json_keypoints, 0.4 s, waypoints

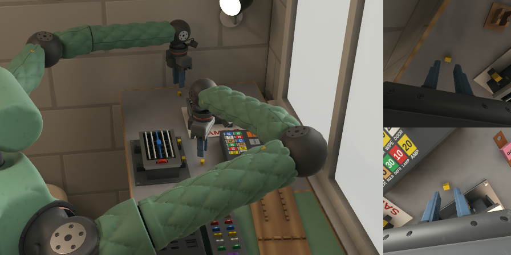R 743 -25 58, 0 0 -100, -91 -41 0, 28. L 1029 336 58, 0 0 -100, -24 -97 0, 28. Base. Camera -450 -1016 1127, 64 55 -54, 66 -75 1
{"right": {"points": [743.2, -25.3, 177.9, 765.2, -15.6, 57.9, 721.6, -34.9, 57.9]}, "left": {"points": [1029.6, 336.9, 177.8, 1023.6, 313.3, 57.9, 1035.1, 359.6, 57.7]}, "base": [0.0, 0.0, 0.000]}

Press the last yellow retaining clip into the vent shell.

{"right": {"points": [743.7, -23.4, 164.1, 765.3, -13.1, 44.1, 722.2, -33.6, 44.1]}, "left": {"points": [1029.7, 337.0, 177.7, 1023.6, 313.3, 57.8, 1035.1, 359.6, 57.6]}, "base": [0.0, 0.0, 0.001]}
